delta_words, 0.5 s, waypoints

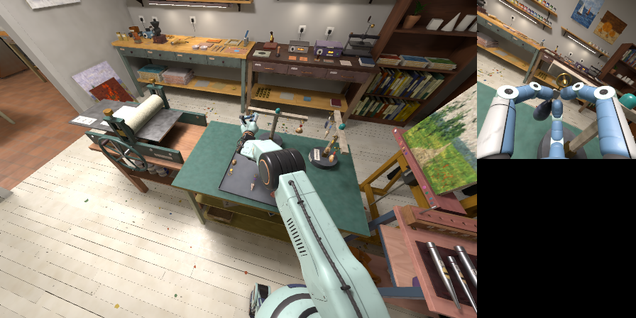R 77 551 773, 17 -3 99, 99 2 -17, 14, tips 0 -14 132, 12 8 133, -13 9 133. Base. Camera 767, 0 77 64, 100 0 0

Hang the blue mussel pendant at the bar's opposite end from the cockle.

R down 3 away 1 tipaway 0 close 14t500511492i486492490m515493489 B500500500
